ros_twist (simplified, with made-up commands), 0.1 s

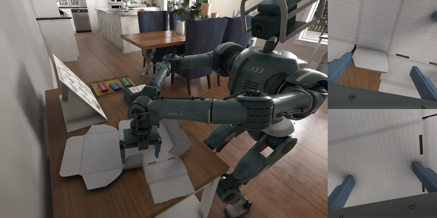R 534 -31 15, 1 0 -100, -2 -100 0, 109. L 617 132 62, 7 0 -100, -100 2 -7, 110. Base. Camera 681 558 551, -28 -79 -55, -95 32 2

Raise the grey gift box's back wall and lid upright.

right_twist: {linear: {x: 0.000, y: 0.000, z: 0.000}, angular: {x: 0.00, y: 0.00, z: 0.00}}
right_gripper: {position: 0.110}
left_twist: {linear: {x: -0.073, y: 0.003, z: 0.054}, angular: {x: -0.02, y: 0.21, z: 0.01}}
left_gripper: {position: 0.110}
cmd_vel: {linear: {x: 0.000, y: 0.000}, angular: {z: 0.00}}
